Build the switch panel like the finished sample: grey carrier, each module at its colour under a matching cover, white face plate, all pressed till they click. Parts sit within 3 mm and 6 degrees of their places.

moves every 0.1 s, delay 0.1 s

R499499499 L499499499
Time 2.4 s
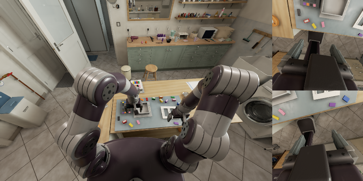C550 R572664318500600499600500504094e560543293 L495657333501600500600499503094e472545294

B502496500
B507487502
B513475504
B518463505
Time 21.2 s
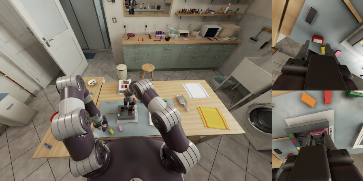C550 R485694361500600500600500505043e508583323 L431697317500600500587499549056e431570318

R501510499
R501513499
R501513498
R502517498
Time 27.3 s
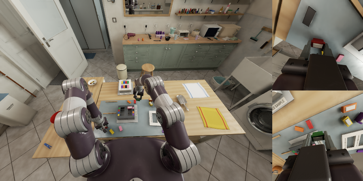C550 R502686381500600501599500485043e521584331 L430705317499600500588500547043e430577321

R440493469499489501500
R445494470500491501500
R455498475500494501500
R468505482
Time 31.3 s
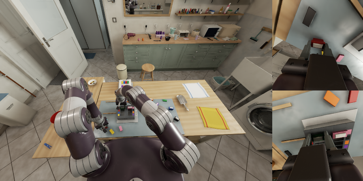C550 R467698364499600500600501504043e499594322 L431705317500600500588500547043e430577321

hold
hold
R501495499 L501497499
R501485499 L501492499500501500500
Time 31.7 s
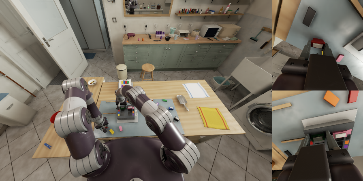C550 R467698364500600500600500504055e499594322 L431705317500600500588500547043e430577321

R508477499 L501486499500502500500
R525475499500501500500 L502479500500503500500
R543480499500502500500 L505473503500505500500
R558491500500502500500 L511469510500507500500
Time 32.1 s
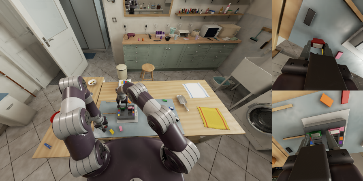C550 R474688364499600500600501503055e506582322 L431698318500600500590500543043e433568317

R567500500500502500500 L517470516499508500500
R570503500500503499500 L523478523499509500500
R569502500500503499500 L527486527500510500500
R569502499499503499500 L529491529500511500500
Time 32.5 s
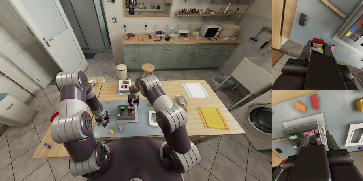C550 R498688364499600501600501499055e517576324 L437687325500600500594500533043e440561314

R570503499499503499500 L530494530500511500500
R569503499500503499500 L531495530501511500500
R569503499500503499500 L530495529501510500500
R569503499500503499500 L529495529501509499500
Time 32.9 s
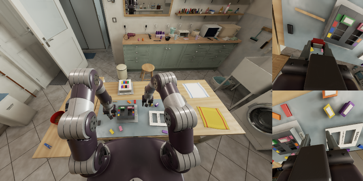C550 R528689364498600500600502495055e535573326 L450685338499600499599501517043e451560316

R569503499500503498500 L527496527500507499500
R569502499500503498500 L523496523500505500500
R569502499 L518498518501504500500
R568503499500502499500 L513502513
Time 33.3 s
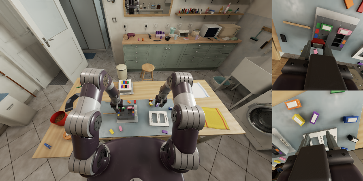C550 R558690364499600500600501491055e554574327 L461683350499600499600501506043e458562319

R563504499500502499500 L509506509
R552507499 L506510505
R536510499 L502511502
R518511500 L500508500
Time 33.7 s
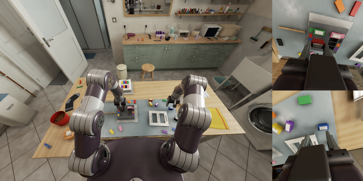C550 R584693363498600500599501489055e570578326 L466686355499600500600501504043e461566321

R505509500 L499504499
R500505499501501499500 L498501499
hold
hold
